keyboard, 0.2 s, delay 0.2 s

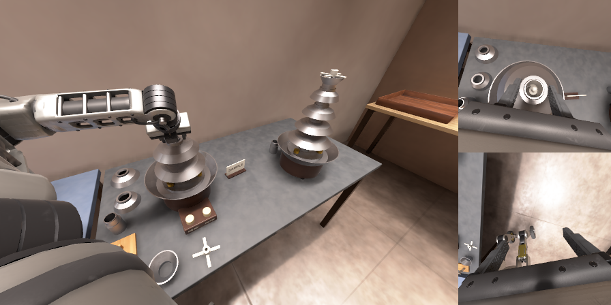R 444 212 49, 0 100 0, 85 0 -52, 110. L -187 277 439, -21 77 60, 94 0 33, 54. Base. Head 31 38. Camera 573, 0 61 79, 100 0 0

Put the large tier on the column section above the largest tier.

L> x10
